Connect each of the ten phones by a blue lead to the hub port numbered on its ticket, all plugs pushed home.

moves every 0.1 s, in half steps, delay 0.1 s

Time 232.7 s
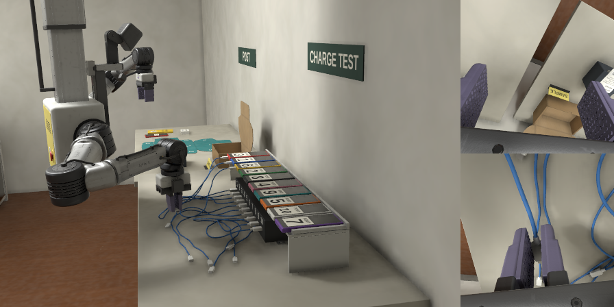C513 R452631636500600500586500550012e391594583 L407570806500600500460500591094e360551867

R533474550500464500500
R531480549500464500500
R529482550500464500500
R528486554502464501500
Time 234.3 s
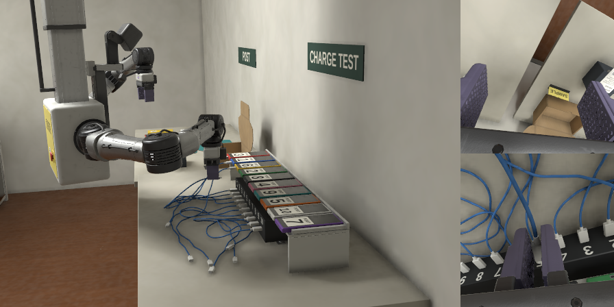C513 R482623684500600499494501600012e450581609 L407570806500600500460500591094e360551867

R537506538502478501500
R526506533502488501500
R519504527
R510502515
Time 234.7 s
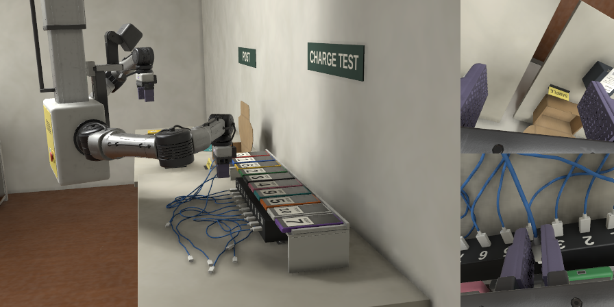C513 R488624691500600500484500599012e456580615 L407570806500600500460500591094e360551867

hold
hold
hold
hold
R505504512
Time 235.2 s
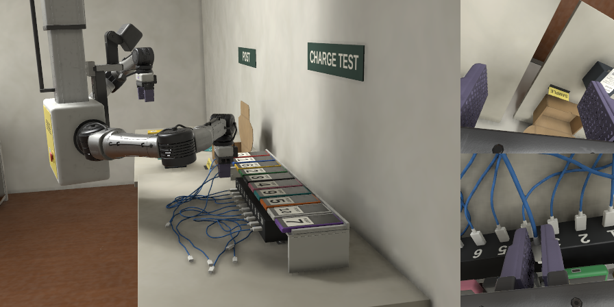C513 R488624691500600500484500599012e457580616 L407570806500600500460500591094e360551867

R509506526
R513508541
R517508549
R522506538
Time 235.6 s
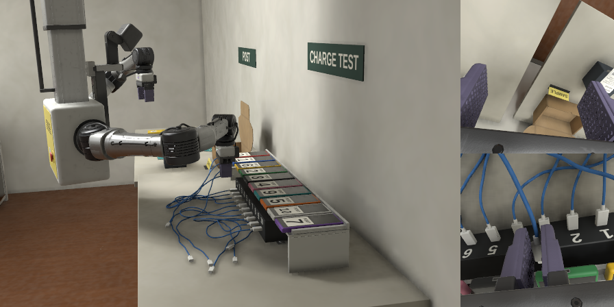C513 R491626698500600500484500599012e462580623 L407570806500600500460500591094e360551867

R525504520
R523502507
R518500503
R518500503
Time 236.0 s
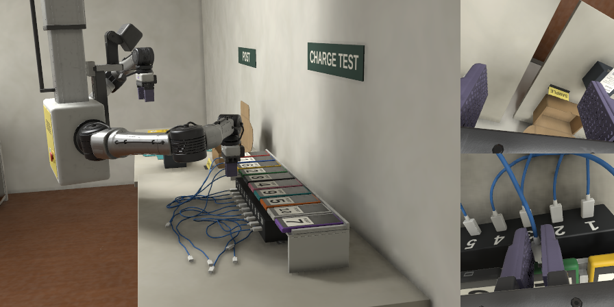C513 R495626702500600500484500599012e464580626 L407570806500600500460500591094e360551867

R522500504
R526500504
R530502505
R530502505
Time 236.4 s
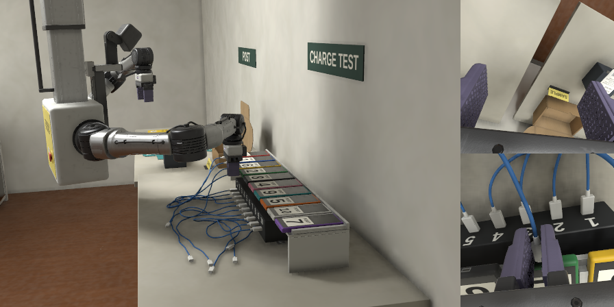C513 R497626702499600500484500599012e465580628 L406570806500600500460500591094e360551867

R522502502
R512500502502500494500
R502500501
R500500500
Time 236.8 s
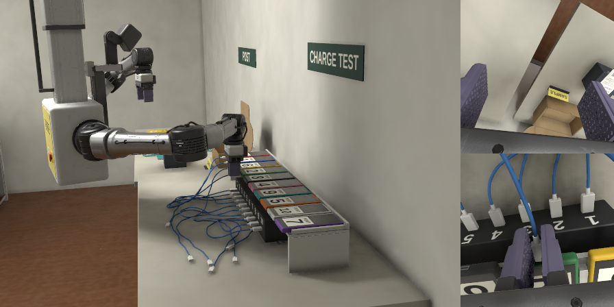C513 R497626702499600500484500599012e465580627 L406570806500600500460500591094e360551867

hold
hold
hold
R502500501500500500510
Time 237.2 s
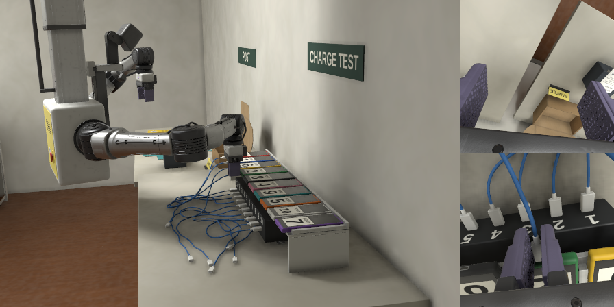C513 R497626702500600500484500599012e465580627 L407570806500600500460500591094e360551867

R500500500500500500509
hold
hold
R500498500
R496488499500504500500
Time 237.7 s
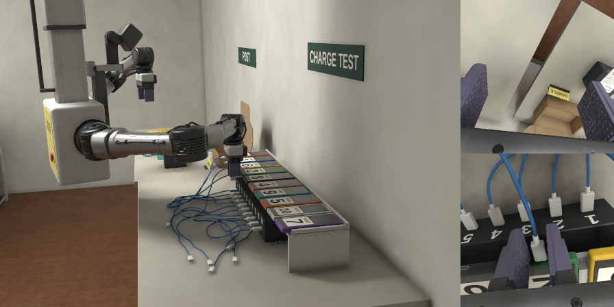C513 R497626702500600500484500599021e465580627 L407570806500600500460500591094e360551867

R492476498500510500500
R489468488500518500500e491480489
R487466473500526500500e483480478
R491480447500532500500
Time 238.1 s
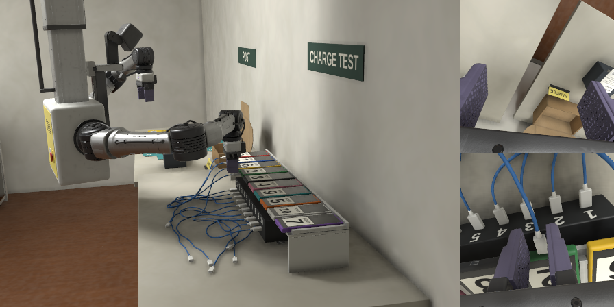C513 R495621701500600500494500600021e463577624 L407570806500600500460500591094e360551867

R496498424500534500500
R498510408500536500500
R499514404500538500500
R501516404499538502500
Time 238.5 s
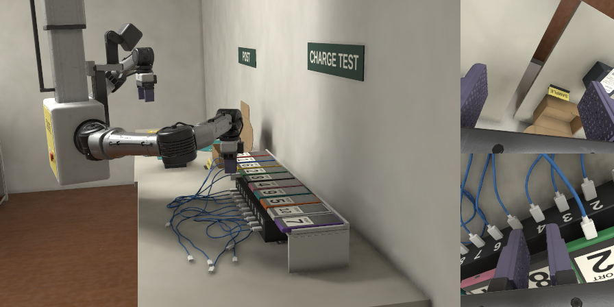C513 R494621684501600500520499598021e452580611 L407570806500600500460500591094e360551867

R501516404498536501500
R502516402498536499500
R502518402500538500500
R501518404500538500500
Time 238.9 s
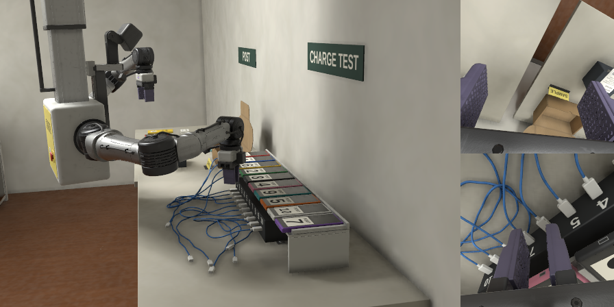C513 R495624663500600500546500589021e440584600 L407570806500600500460500591094e360551867

R501516404500538500500
R503514405500536500500
R501516404500536500500
R501516404498538499500
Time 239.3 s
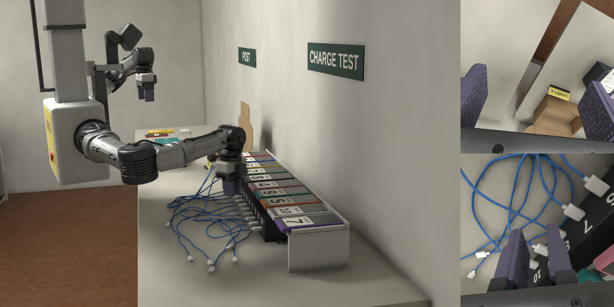C513 R495628642500600500569500572021e428587593 L407570806500600500460500591094e360551867

R501516404498538499500
R501516404500536500500
R501516404500536500500e462510487
R501516404500538500500e470512489
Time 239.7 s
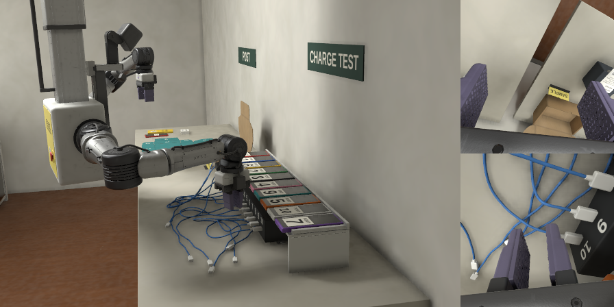C513 R495631621500600500587500550021e419588589 L407570806500600500460500591094e360551867

R501516404498538499500e475508493
R501514404498536499500e479504494
R503516407500536500500e485504495
R500516415500534500500
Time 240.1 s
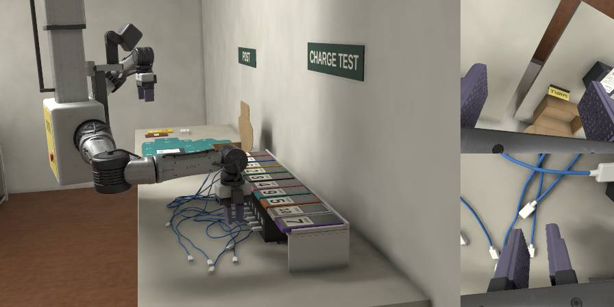C513 R496635600500600500597500524021e415590587 L407570806500600500460500591094e360551867

R501512427498528499500
R501508448498520499500
R501504467500512500500
R501502484500506500500
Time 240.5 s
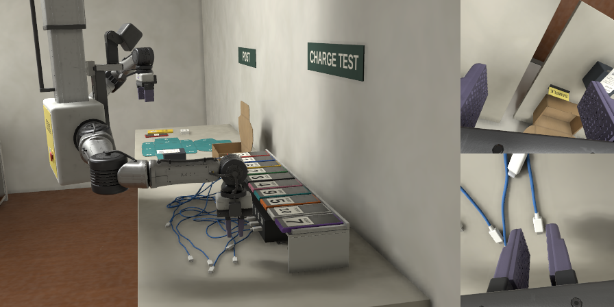C513 R496637586500600500600500505021e414590587 L407570806500600500460500591094e360551867

hold
hold
hold
R501500502
R505500506 B500500498
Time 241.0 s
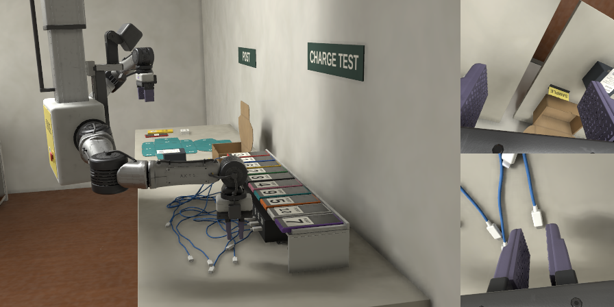C513 R496637584500600500600500503021e414590587 L407570806500600500460500591094e360551867

R509500511500498500500 B500500495
R514500515500496500500 B500500493
R518500518500496500500 B500500491
R523500521500496500500 B500500489
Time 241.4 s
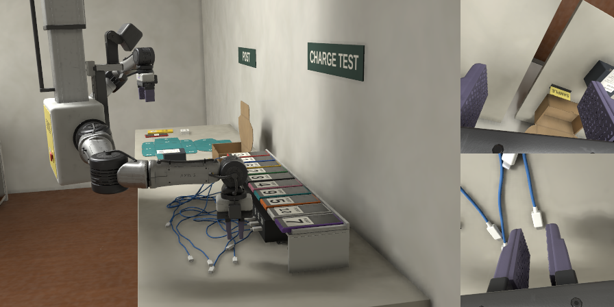C513 R496637585500600500600500503021e414589587 L408570805500600500461500592094e362551867

R526500526500496500500 B500500487
R529500529500494500500 B500500485
R533500535500492500500 B500500483
R537500538500492500500 B500500482
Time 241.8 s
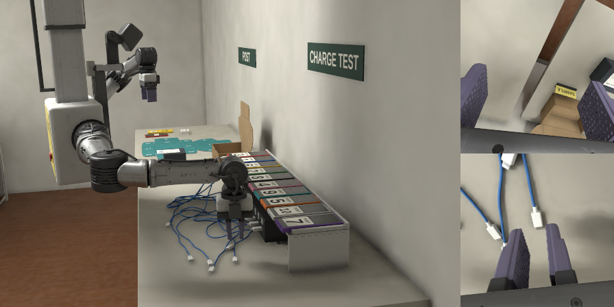C513 R496637584500600500600500503021e414588586 L411570803500600500465500594094e369551866

R538500541500492500500 B500500480
R540500541500492500500 B500500479
R541500544500492500500 B500500478
R545500547500492500500 B500500477
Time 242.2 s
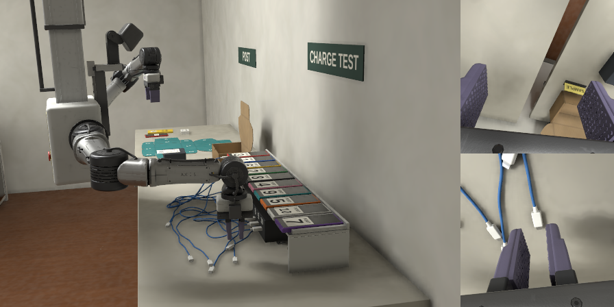C513 R496637584499600500600501503021e415587586 L416570799500600500471500596094e377551865

R545500547500490500500 B500500477
R545500547501490498500 B500500477
R544500549501490498500e543492523 B500500476
R544498549500492500500e545490524 B500500476
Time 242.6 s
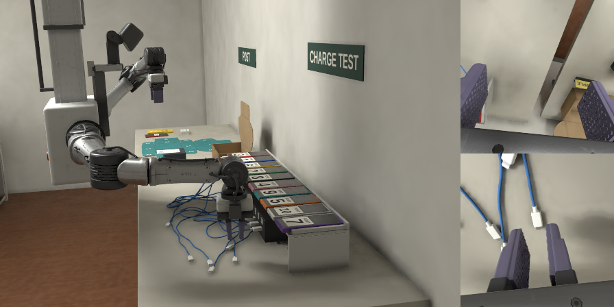C513 R496637584500600500600500503021e414586585 L421570795500600500478500597094e387551863

R545498547500492500500e547492524 B500500477
R543500544500490500500e543494523 B500500478
R541500544500490500500 B500500478
R540500541500492500500 B500500479
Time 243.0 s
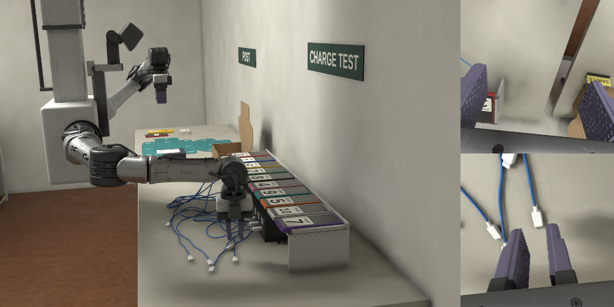C513 R496637584500600500600500503021e414584586 L426570790500600500484500599094e397551860

R537500538500494500500 B500500480
R533500535500494500500 B500500482
R530500532500494500500 B500500484
R529500529500494500500 B500500486
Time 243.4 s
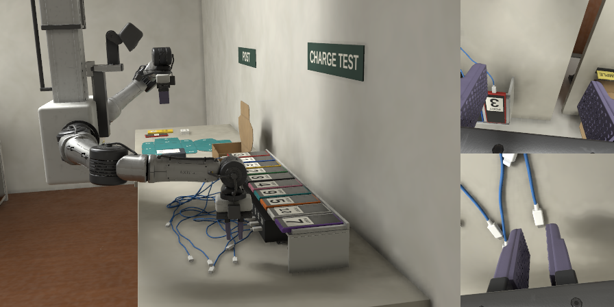C513 R495637584500600500600500502021e414584587 L429570785500600500490500600094e404551858

R526500526500494500500 B500500487
R520500523 B500500489
R516500517500496500500 B500500491
R511500512 B500500494
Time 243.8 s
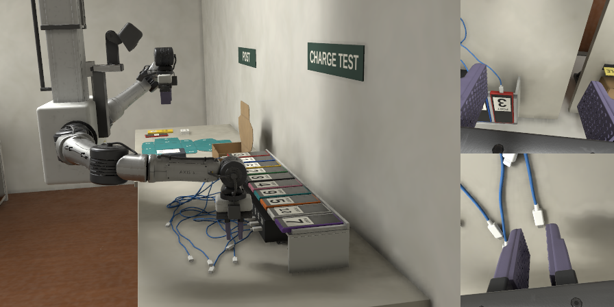C513 R495637584500600500600500502021e414584587 L431570782500600500494500600094e409551856

R507500506 B500500496
R503500503
hold
hold
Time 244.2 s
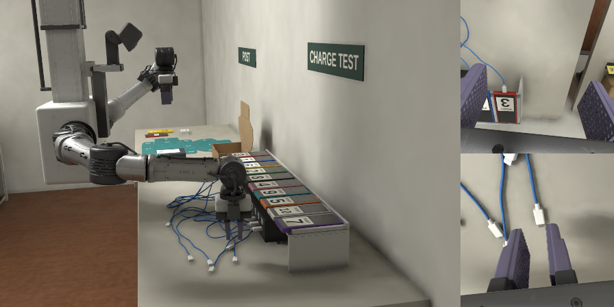C513 R495637584500600500600501502021e414584587 L432570782500600500495500600094e410551855

hold
R500512500
R500526500
R500542500
R501552502
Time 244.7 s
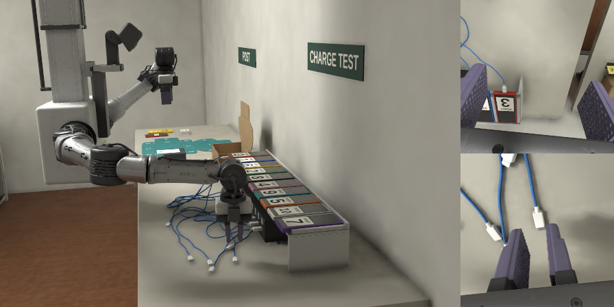C513 R495641584500600500600500502021e414586588 L432570781500600500495500600094e410551855

R502550501
R500540500501500498500
R498530499
R498524499
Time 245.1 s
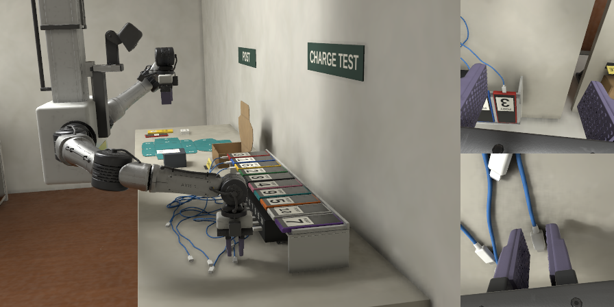C513 R495651584500600500600500502021e415589588 L432570782500600500495500600094e410551855

R500514500
hold
hold
R500500500500500500479
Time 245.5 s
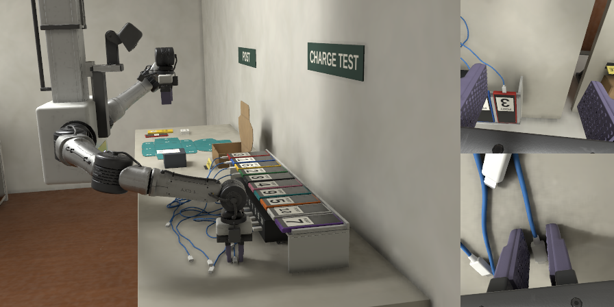C513 R495653584500600500600500502021e415590588 L432570782500600500495500600094e410551855

hold
R500500500
hold
hold
hold
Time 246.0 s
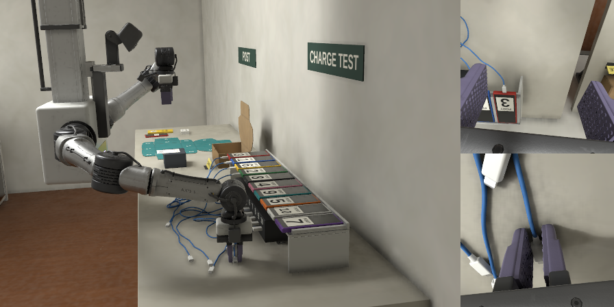C513 R495653584500600500600500502012e415590588 L432570782500600500495500600094e410551855

hold
hold
R498486499
R498472501
R495458509500492500500
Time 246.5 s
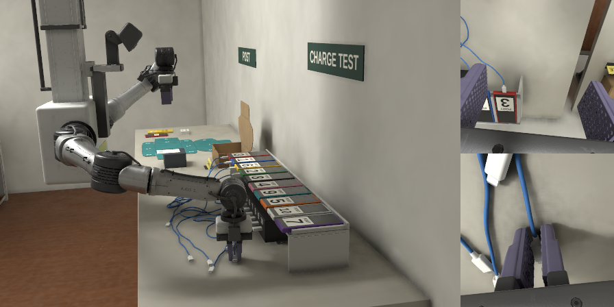C513 R495650584500600500600500502012e415589588 L432570782500600500495500600094e410551855

R490450518500484500500
R491446531500474500500e486476492 Le500500500
R490446541499466502500
R488448547499462502500
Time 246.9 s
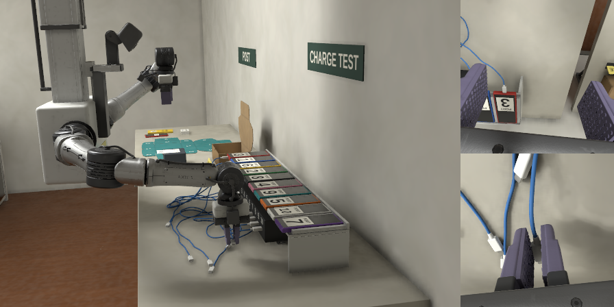C513 R493639590500600499598500521012e412585586 L432570781500600500495500600094e410551855

R487452550502462501500
R487456557502464501500
R488462561500464500500
R490472562500462500500
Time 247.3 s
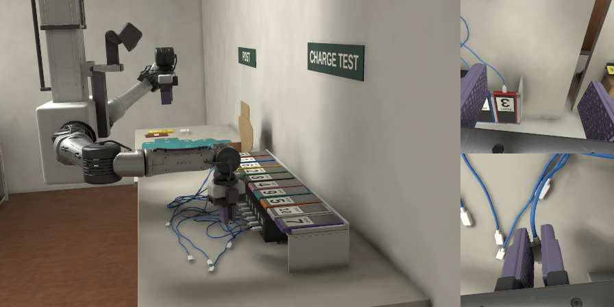C513 R490629602500600500588500547012e410582585 L432570781500600500495500600094e410551855

R491478558500462500500
R491482558502462501500e507490504
R491488560502464501500e512486508
R491490564500464500500
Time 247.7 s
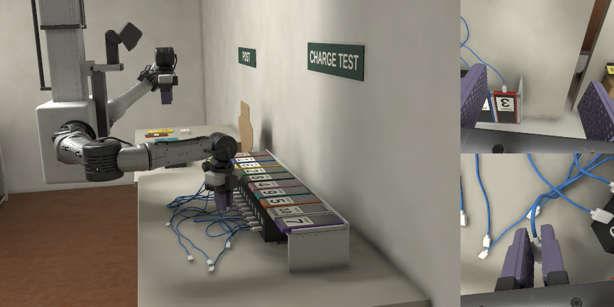C513 R488626615500600500571500570012e411580586 L432570781500600500495500600094e410551855

R490492568500462500500
R490492570500462500500
R490494570499464502500
R490494570499464502500
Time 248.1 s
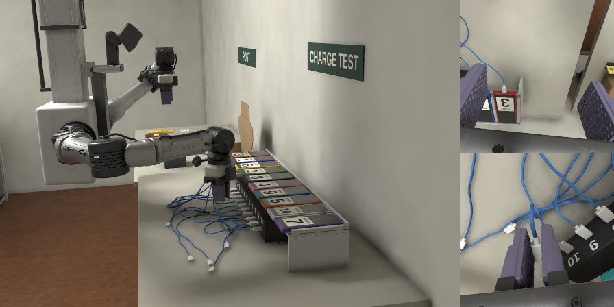C513 R486624630500600499549500587012e415579589 L432570782500600500495500600094e410551855

R490494570502462501500
R493494567502462501500
R496496563500464500500
R500498565500464500500e531490524
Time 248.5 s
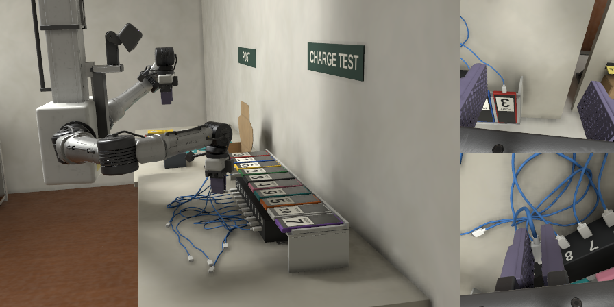C513 R484623645500600500523500597012e421579593 L432570781500600500495500600094e410551855

R505498568502464501500e535486529
R514500571502462501500e543490538
R524506568500464500500e548500543
R526508560500470500500
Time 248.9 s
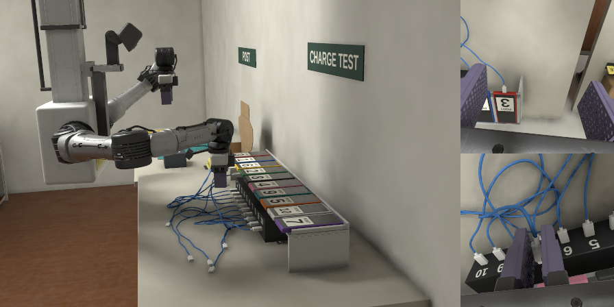C513 R487623660500600500495500600012e430577601 L432570781500600500495500600094e410551855

R526506554500476500500
R521506542500486500500
R516504530
R508502515
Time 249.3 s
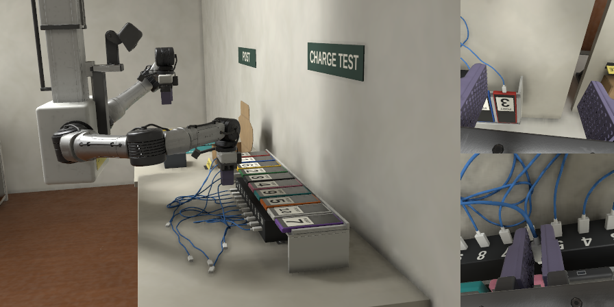C513 R492624669500600500483500599012e437577608 L432570782500600500495500600094e410551855

hold
R500500500
hold
R501500502
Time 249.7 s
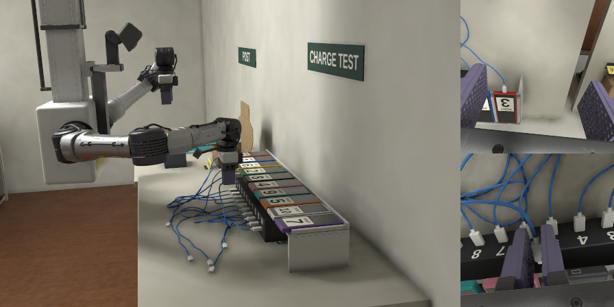C513 R492624670500600500484500599012e438578609 L432570781500600500495500600094e410551855

R504502514
R509504526
R513508539
R517510547
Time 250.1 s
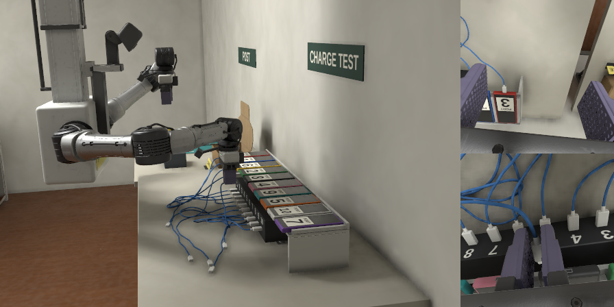C513 R494625675500600500484500599012e441578613 L432570781500600500495500600094e410551855

R522508538501500498500
R525504522
R522500509
R518500503e507492512
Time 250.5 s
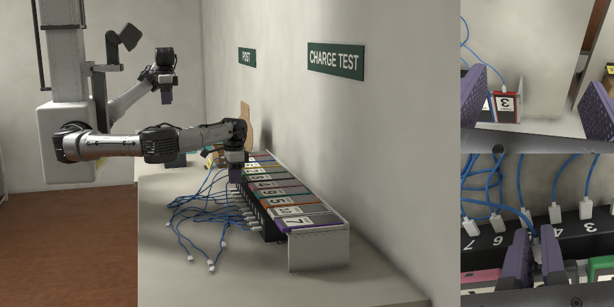C513 R499627680500600500484500599012e445579619 L432570781500600500495500600094e410551855

R518500503
R520498504
R524500503
R524500503
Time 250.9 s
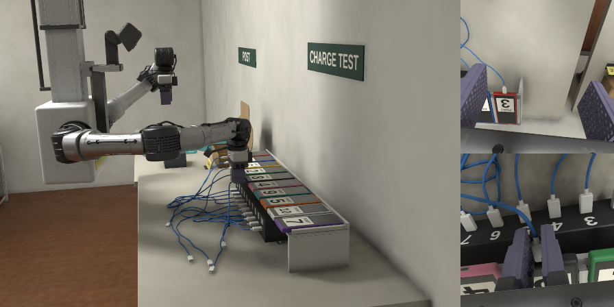C513 R501626681499600500483500599012e446578621 L431570781500600500495500600094e410551855

R522500502
hold
R512500502
R502500501
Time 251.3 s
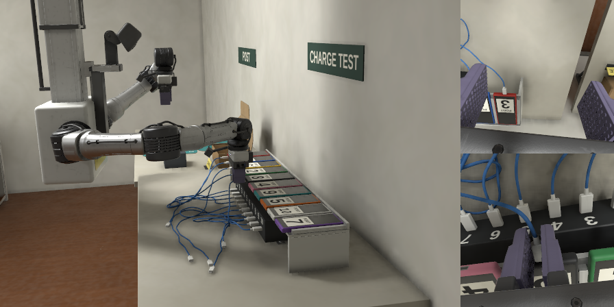C513 R501626681499600500483500599012e446578621 L431570781500600500495500600094e409551855

R500500500
hold
hold
R502500501500500500510
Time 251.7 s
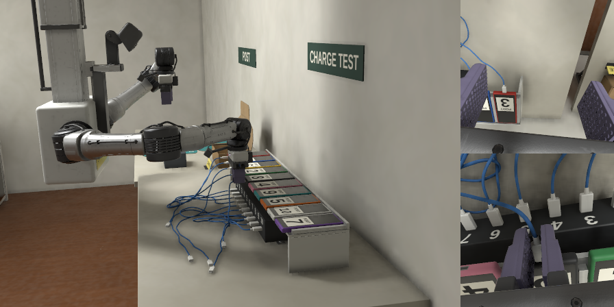C513 R501627681500600500483500599012e446578620 L432570782500600500495500600094e410551855

R500500500500500500509
hold
hold
R500500500
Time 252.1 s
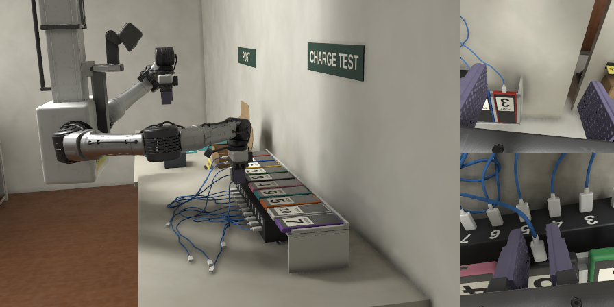C513 R501627681500600500483500599021e446578620 L432570782500600500495500600094e410551855

hold
R500496500500502500500
R498490499500506500500
R494482498500514500500
R488474497500522500500
